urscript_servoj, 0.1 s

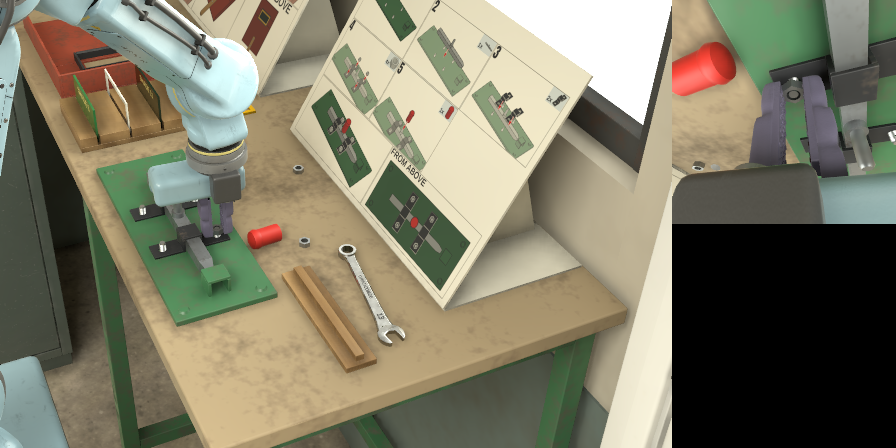R joints -34 16 -9 121 -10 50 105, 418 178 948, 1 0 -100, -100 9 -1, 12. Torso joints 459. Camera 111 -741 1667, 36 72 -60, 90 -43 2
servoj([-0.5920, 0.2828, -0.1535, 2.1099, -0.1667, 0.8649, 1.8341])
rq_move(213)
set_torso([0.459])

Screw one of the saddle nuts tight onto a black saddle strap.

servoj([-0.6655, 0.2846, -0.2485, 2.1180, -0.1202, 0.8643, 2.2186])
rq_move(255)
